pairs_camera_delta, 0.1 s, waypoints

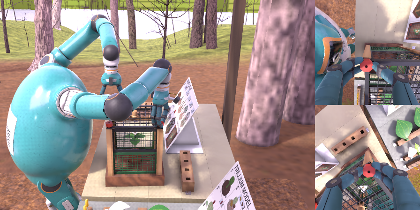R 14 71 1512, -2 92 40, -48 34 -81, 19, tips 0 -17 144, 12 18 146, -12 20 146. L -210 -13 1690, -3 92 40, 100 2 4, 19, tips 0 17 145, 12 -17 146, -12 -19 146. Base. Camera 974, 2 -91 -40

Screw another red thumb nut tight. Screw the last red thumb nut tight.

R: rotation rx=-0.4 ry=+18.3 rz=+8.1 grip=-15 thumb thumb_x=+0 thumb_y=+22 thumb_z=-11 index index_x=+0 index_y=-20 index_z=-8 middle middle_x=+0 middle_y=-18 middle_z=-7 | L: position x=+0 y=-1 z=-3 rotation rx=-0.7 ry=+24.4 rz=+10.3 grip=-14 thumb thumb_x=+0 thumb_y=-19 thumb_z=-9 index index_x=+0 index_y=+17 index_z=-6 middle middle_x=+0 middle_y=+16 middle_z=-6 | base forward=+0 left=+0 turn_left=+0.0
